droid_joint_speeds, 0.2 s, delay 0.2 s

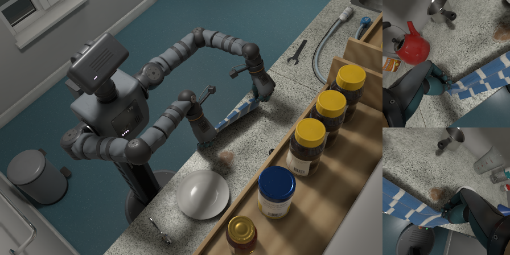R joints 107 -14 -93 87 -95 91 -70, 343 164 1027, -23 4 -97, 96 -16 -24, 0, tips 13 39 125, 21 50 126, 2 49 126, -13 47 122, -27 49 109. L joints 52 89 -41 94 92 -78 -5, 390 434 1027, -24 4 -97, -96 17 24, 0, tips 15 -41 125, 22 -52 126, 4 -50 125, -13 -47 122, -28 -49 109. Torso joints 753. Camera 866 -317 2136, -45 36 -82, 76 64 -14

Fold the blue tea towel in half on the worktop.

[-0.49, 0.10, -0.02, -0.24, -0.55, -0.05, -0.29, 1.00, 0.000, 0.000, 0.000, 0.000, 0.000, 0.000, 0.000, 0.000, 0.000, 0.000, 0.000, 0.000, 0.000, 0.000, 0.000, 0.01, -0.49, -0.09, -0.40, -0.35, 0.11, -0.06, 1.00, 0.000, 0.000, 0.000, 0.000, 0.000, 0.000, 0.000, 0.000, 0.000, 0.000, 0.000, 0.000, 0.000, 0.000, 0.000, 0.019]
